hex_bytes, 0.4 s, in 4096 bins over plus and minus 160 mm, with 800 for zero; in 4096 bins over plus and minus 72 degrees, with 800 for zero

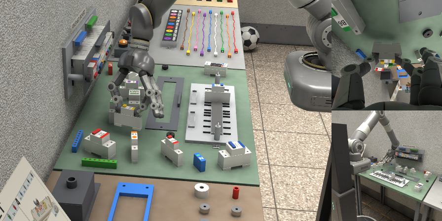R -88 736 1461, -15 90 -41, 94 0 -34, 37, tips 0 -31 175, 30 96 176, 0 29 177, -30 103 173. Camera 837, 2 45 89, 100 -4 0

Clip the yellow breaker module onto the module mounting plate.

84E85F7BC7C6801788DB68008008008007F38078008008008007EA80A
